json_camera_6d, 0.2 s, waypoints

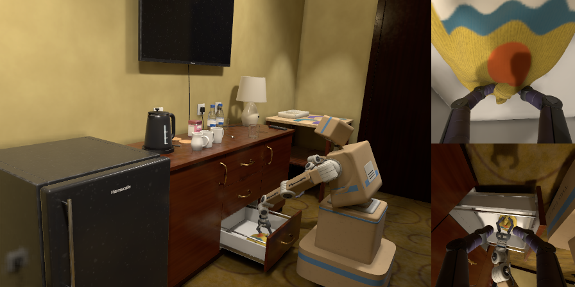R 574 374 2445, -55 83 -8, 69 40 -61, 33, tips 0 -25 146, 0 25 147. L 342 641 2314, 12 88 46, -81 -18 55, 28, tips 0 25 144, 0 -19 144. Base. Camera 1232, 5 -97 -22
{"right": {"position": [0.574, 0.374, 2.445], "rotation": [0.469, 0.392, 0.791, 0.688, 0.400, -0.606], "gripper": 0.033, "thumb": [0.000, -0.025, 0.146], "index": [0.000, 0.025, 0.147]}, "left": {"position": [0.342, 0.641, 2.314], "rotation": [-0.568, 0.442, -0.694, -0.814, -0.177, 0.553], "gripper": 0.028, "thumb": [0.000, 0.025, 0.144], "index": [0.000, -0.019, 0.144]}, "base": [0.000, 0.000, 0.000]}

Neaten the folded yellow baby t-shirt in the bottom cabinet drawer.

{"right": {"position": [0.574, 0.374, 2.445], "rotation": [0.469, 0.392, 0.792, 0.688, 0.400, -0.606], "gripper": 0.033, "thumb": [0.000, -0.025, 0.146], "index": [0.000, 0.025, 0.147]}, "left": {"position": [0.342, 0.641, 2.314], "rotation": [-0.569, 0.441, -0.694, -0.814, -0.179, 0.553], "gripper": 0.000, "thumb": [0.000, 0.004, 0.137], "index": [0.000, 0.008, 0.132]}, "base": [0.000, 0.000, 0.000]}
